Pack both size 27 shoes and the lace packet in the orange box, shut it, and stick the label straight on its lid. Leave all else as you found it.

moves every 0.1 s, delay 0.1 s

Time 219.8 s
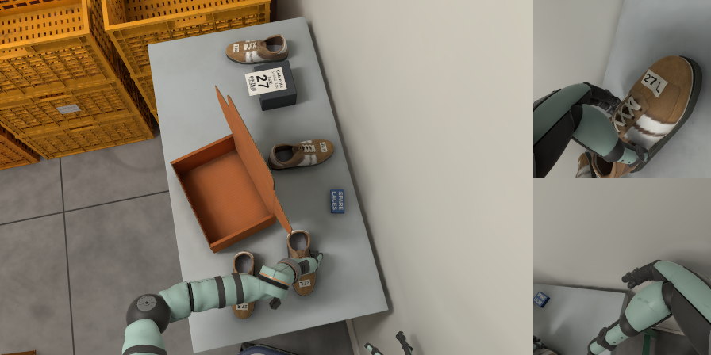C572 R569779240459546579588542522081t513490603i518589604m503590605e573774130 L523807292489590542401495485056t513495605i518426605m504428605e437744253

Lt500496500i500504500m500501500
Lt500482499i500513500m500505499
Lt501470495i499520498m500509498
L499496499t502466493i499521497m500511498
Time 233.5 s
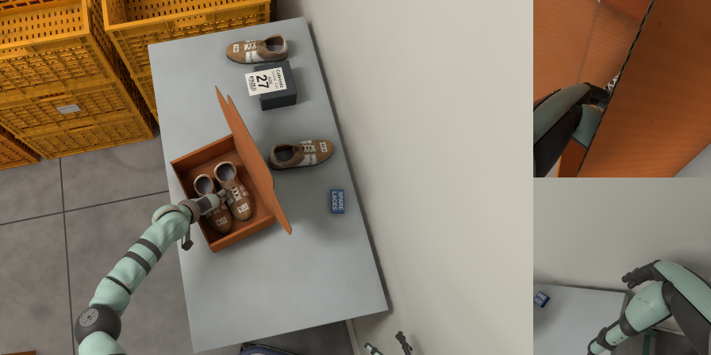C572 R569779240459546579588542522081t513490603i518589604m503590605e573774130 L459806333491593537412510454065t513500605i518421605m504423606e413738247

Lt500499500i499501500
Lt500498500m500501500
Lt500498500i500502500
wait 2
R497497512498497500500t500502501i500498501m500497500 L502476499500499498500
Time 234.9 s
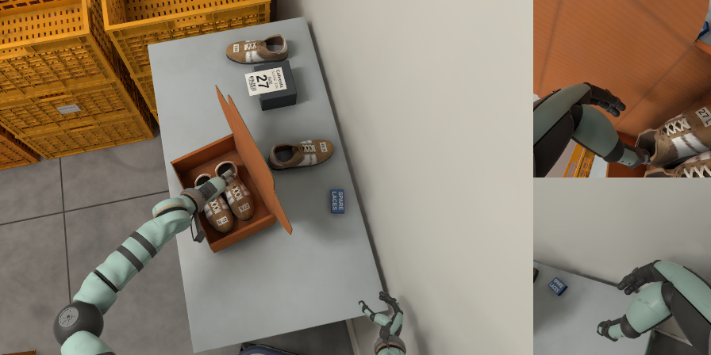C572 R563777265450557565586540532052t513509605i518572606m503574605e579778162 L470778336512592536430534437059t513496605i518425605m504425605e407729249

R495492530496497494500t500496500e503492542 L497475494499490485500t500488500i500508500m500504500
R495491530496498493500e506488542 L490470491499490485500t500498500i500502500m500501500
R495489530496499493500e505485542 L485467487498490486500t500490500i500507500m500505500
R495487529496501493500e495485540 L482465485497490486500t500504500i500497500m499500500
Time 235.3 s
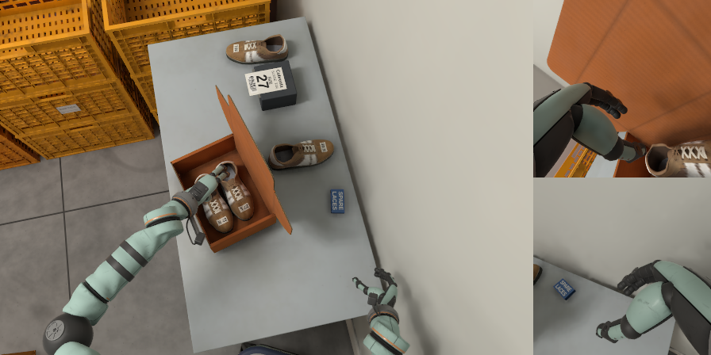C572 R560774279454566559589533533054t513507605i518573606m503573605e582774181 L468767334527589537449546427048t513490605i518430605m504428605e402731243

R495486528496503492500e486485539 L480463484497490486500i500497500
R494484527495504492500e482483537 L481462484497489486500
R493483526495505493500e480481536 L482463484496489486500m500499500
R492482523495506494500e478481533 L485464485496490486500
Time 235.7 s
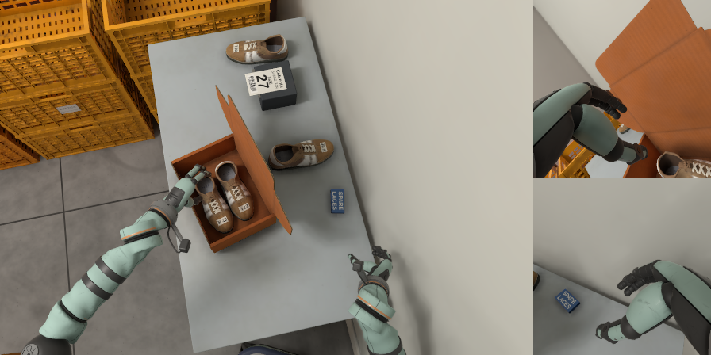C572 R558768292464575556593525526054t513506605i518573606m503573605e577767198 L460751327539583539473551418052t513493605i518428605m503428605e393730233

R492481520495508494500e477480531 L488465485497490486500
R492480519496509495500e480476530 L490465486497489486500
R491480518496509496500e485473529 L491466487496489486500
R491481516496509496500e486471528 L493467487496489486500
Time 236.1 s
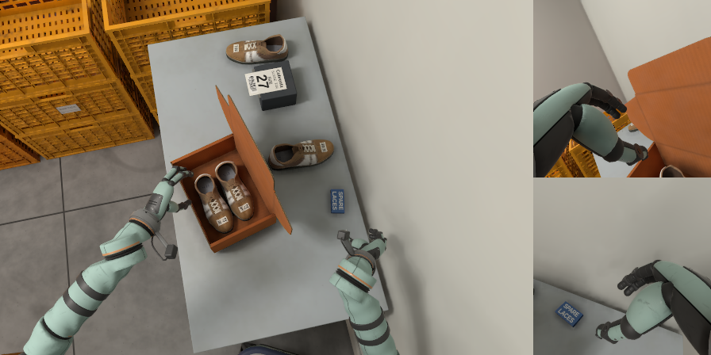C572 R554761301477582553597519513054t513506605i518573606m503573605e568757212 L454736321550576542497549413053t513493605i518428605m503428605e388730226

R493482514496509496500e487472524 L494470488497490487500
R496487507e492481514 L497481492499494492500
hold
R501498499500500500500 L501498498500500500500
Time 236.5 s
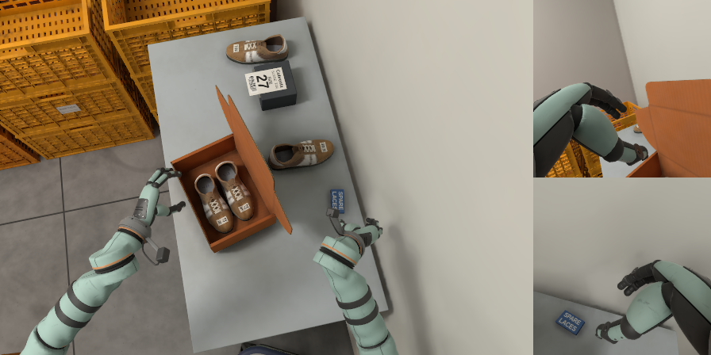C572 R551755306486585551599515503054t513506605i518573606m503573605e562747221 L452726318556569546515546412053t513493605i518428605m503428605e387731223

hold
hold
hold
hold
R501498497
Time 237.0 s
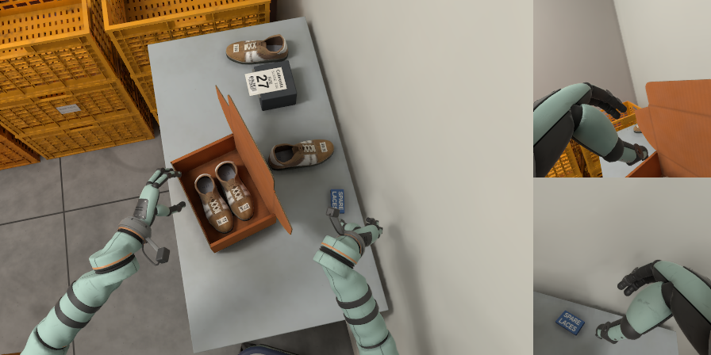C572 R551755306486585551599515503054t513506605i518573606m503573605e562746222 L452726318556570545515545412053t513493605i518428605m503428605e387731223

R501497497
hold
R501498498
L501498499
hold
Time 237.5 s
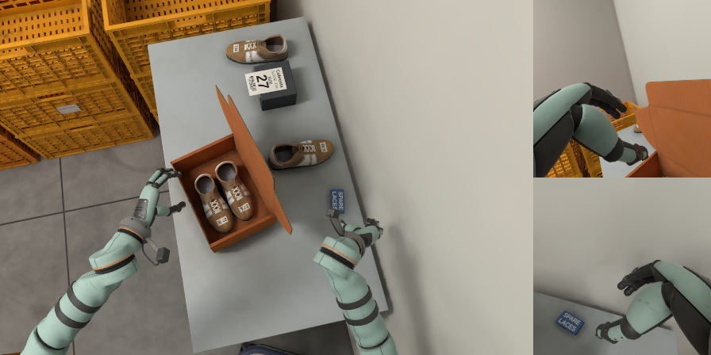C572 R551755306486585551599515503054t513506605i518573606m503573605e562746221 L452726318556570545515545412053t513493605i518428605m503428605e387731223

R501500499 L501500499
R501505499e507503503 L501504499e501507502
R501511498e511510505 L501510499e500513502
R501517499e507518505 L502517499499500500500e500518503
R501521500e504522504 L501521499e500521502
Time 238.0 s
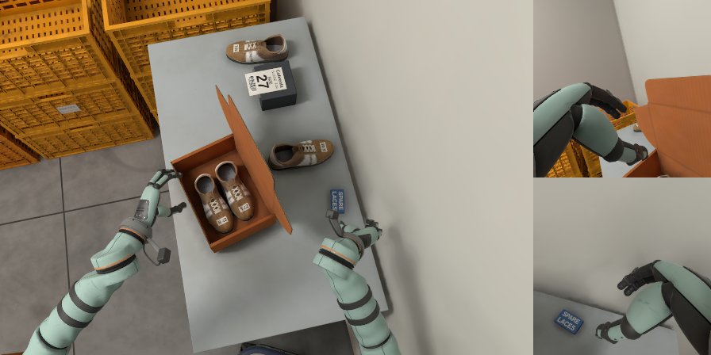C572 R551758306486585551599514503054t513506605i518573606m503573605e565749222 L452729318556570545515545412053t513493605i518428605m503428605e387734223

R501525499e504524503 L501525499e500525500
R500523498e502524503 L501522499e500523501
R500517498500500500500e499523504 L501516498e499519502
R501516499e499523505 L501516498e499519502
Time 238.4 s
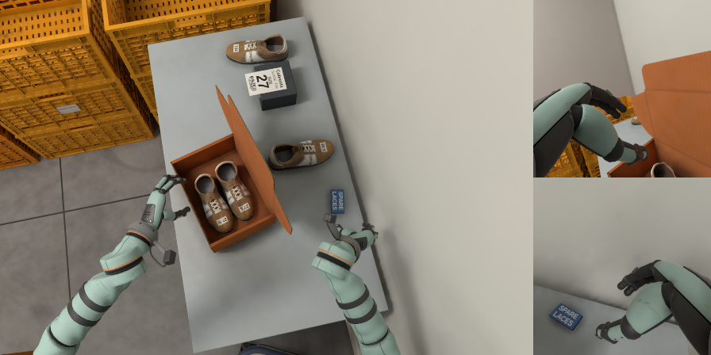C572 R551769306486585551599515503054t513506605i518573606m503573605e567760223 L452740318556570545515544412053t513493605i518428605m503428605e387744223

R501518499e500524505 L501518499e499520502
R501519499e501524505 L501519499e499520502
R501519499e501524505 L501518499e499520502
R501519498e500525505 L501518499e499521502
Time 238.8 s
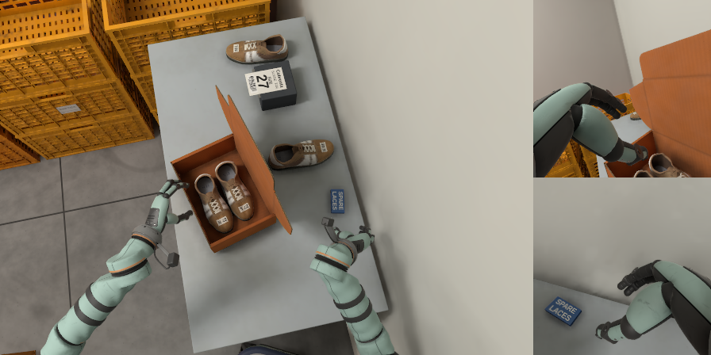C572 R552778306486585550599515503054t513506605i518573606m503573605e566771225 L453749318556570545515545412053t513493605i518428605m503428605e386753224

R501518498e499526505 L500518498e499521502
R500518499e497526505 L500518498e499521502
R500518499e496526505 L501517498e499520503
R500518499500500500500e496527505 L501517498e499520503
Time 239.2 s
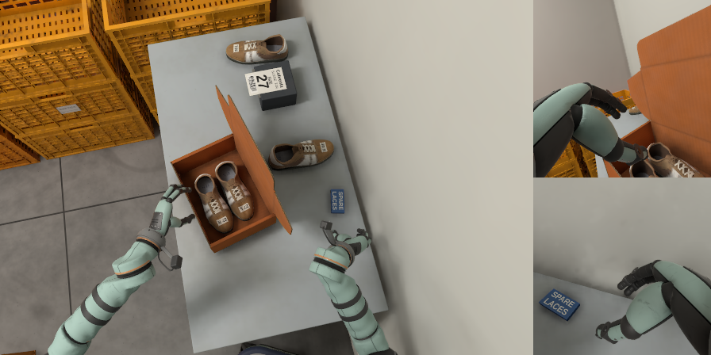C572 R552787306486585550599515503054t513506605i518573606m503573605e566783226 L452758318556570545515544412053t513493605i518428605m503428605e385762224

R500518498e495528505 L501518498e499521503
R501514498e494527505 L501515498e499520503
R501509498e492524506 L500509498e498516504
R500502498501500500500e494514505 L500502498501500500500e499509503
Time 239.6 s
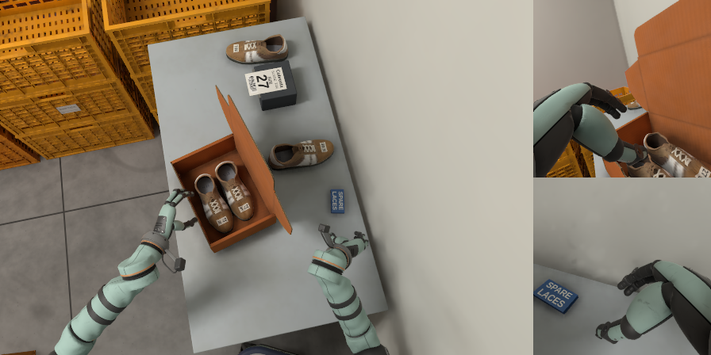C572 R552795306486585550599515503054t513506605i518573606m503573605e564795228 L453767318556570545515545412053t513493605i518428605m503428605e385771225

hold
L500497497
hold
hold
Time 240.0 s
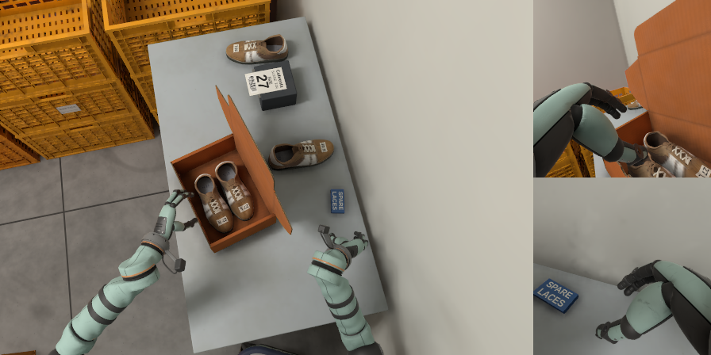C572 R552796306486585551599515503054t513506605i518573606m503573605e562799229 L452767318556570545515545412053t513493605i518428605m503428605e384773225

L501500500
R500503507499500500500
R501509520498501500500
R502513528497501500500
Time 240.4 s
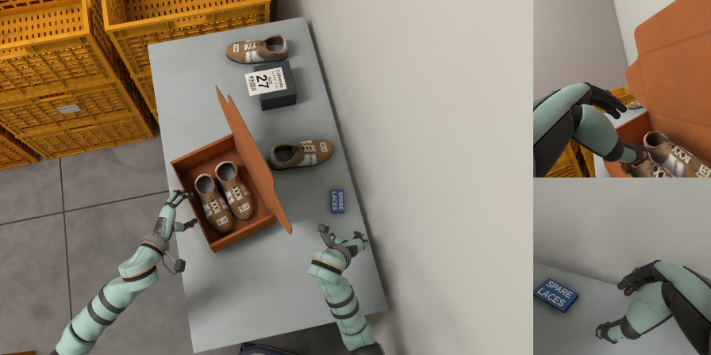C572 R551797307486585550599515503054t513506605i518573606m503573605e562798230 L452767318556570545515545412053t513493605i518428605m503428605e384773225

R502515530497501500500 L501499499
R501513531497501499500
R499511532496501497500
R498508530496500494500
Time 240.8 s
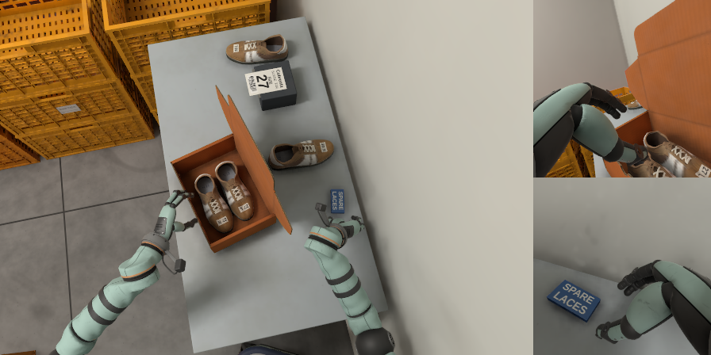C572 R551803321488588546599513500054t513506605i518573606m503573605e565788238 L452767318556570545515545412053t513493605i518428605m503428605e384773225

R497506527497500493500
R497504525498500493500e470445517
R500499515499500495500e475458510
Re489483503
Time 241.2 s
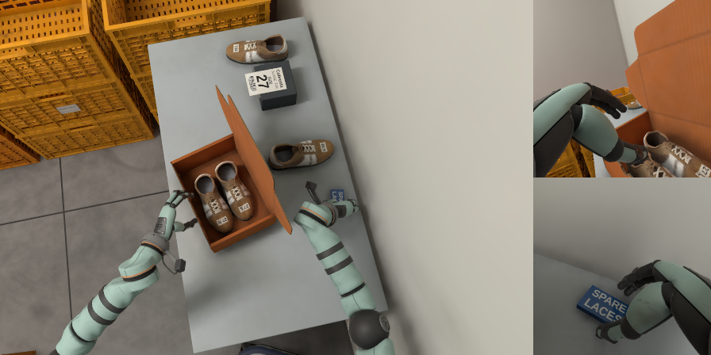C572 R550808333498591541600503499054t513506605i518573606m503573605e557767247 L452767318556570545515545412053t513493605i518428605m503428605e384773225

R502498498501500500500
hold
hold
R500500496
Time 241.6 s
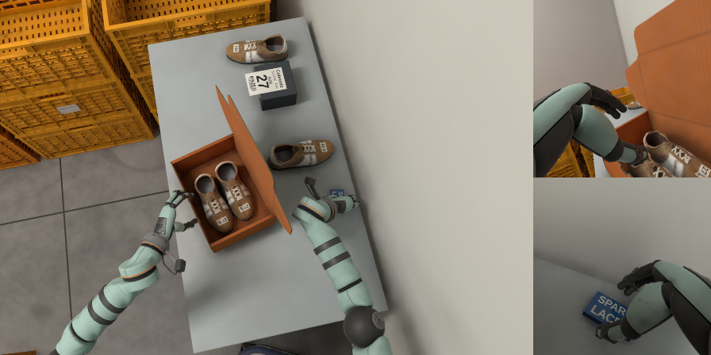C572 R551807335499591541600501498054t513506605i518573606m503573605e554764247 L453767318556570545515545412053t513493605i518428605m503428605e384773225

R500503496500501499500
R501504495
R502503495500501499500
R502504496
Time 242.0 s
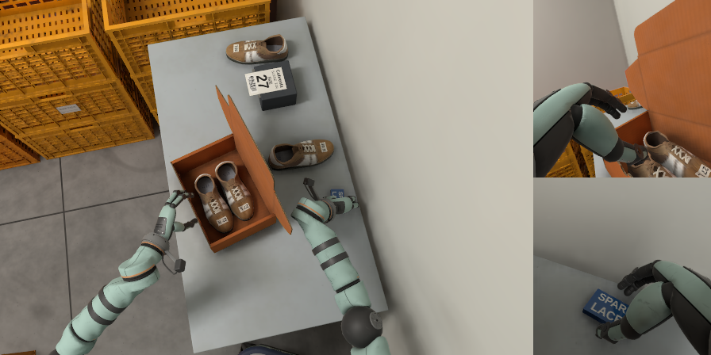C572 R550809335501591541600500497054t513506605i518573606m503573605e553764247 L452767318556570545515545412053t513493605i518428605m503428605e384773225

R501504497
R500504497
R500504497
R501504496
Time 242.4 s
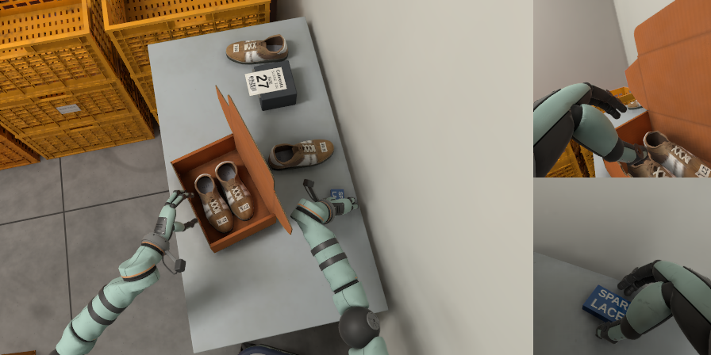C572 R550811335502591541600500497054t513506605i518573606m503573605e551763247 L452767318556570545515545412053t513493605i518428605m503428605e384773225

R501504496
R502498497
hold
hold
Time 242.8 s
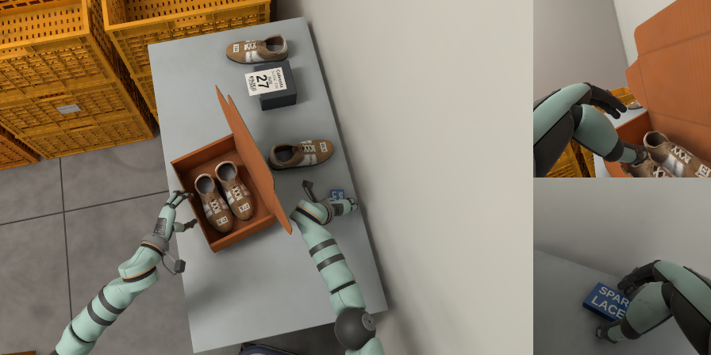C572 R550812334502591541600499497054t513506605i518573606m504573605e550762247 L452767318556570545515545412053t513493605i518428605m503428605e384773225

hold
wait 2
Rt500501500i500499500m500498500
Rt500504500i500497500m500495500
hold
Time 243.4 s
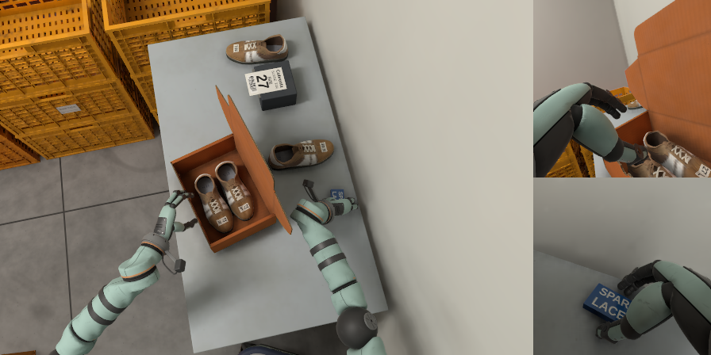C572 R550812335502591541600500497054t513506605i518572606m504573605e550763247 L452767318556570545515545412053t513493605i518428605m503428605e384773225

Rt500504500i500496500m500495500
Rt500504500i500496500m500495500
Rt500504500i500496500m500495500
Rt500504500i500495500m500495500
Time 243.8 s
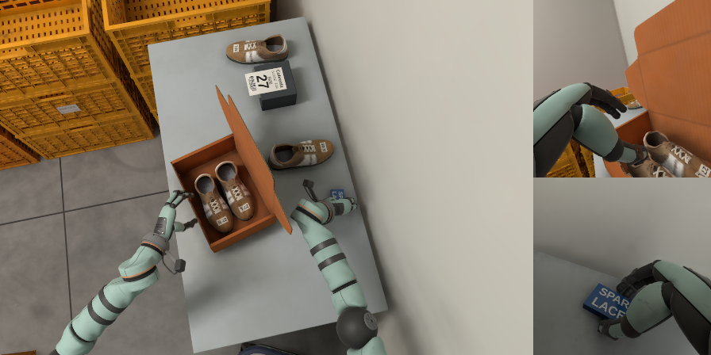C572 R550812335502591541600500497044t513511605i518568606m504567605e550763247 L452767318556570545515545412053t513493605i518428605m503428605e384773225

Rt500504500i500495500m500495500
Rt500504500i500494500m500495500
Rt500505500i500494500m500495500
Rt500501500i500498500m499500500
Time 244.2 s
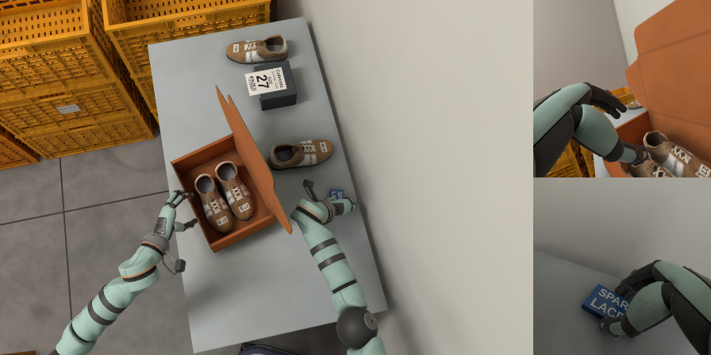C572 R550812335502591541600500497036t513514605i518562606m504562605e550763247 L452767318556570545515545412053t513493605i518428605m503428605e384773225

Rt500505499i500497499m500499500
Rt500510498i500494498m500498499
Rt501513497i500493498m500497499
R501496497t501511498
R502483497499499501500t501511498i499492499m500495499
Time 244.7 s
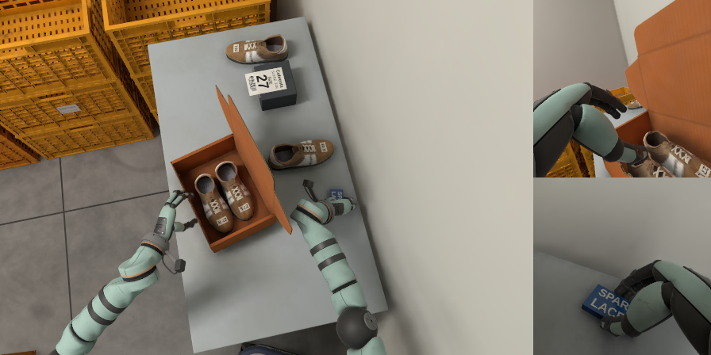C572 R550812335502591541600500497034t513516604i518561605m504562605e550763247 L452767318556570545515545412053t513493605i518428605m503428605e384773225

R502467497499497502500e521499505
R499455497497495503500i500495499m500493498e521489505
R494448497496492504500e513482506
R488447496496489506500e509481505
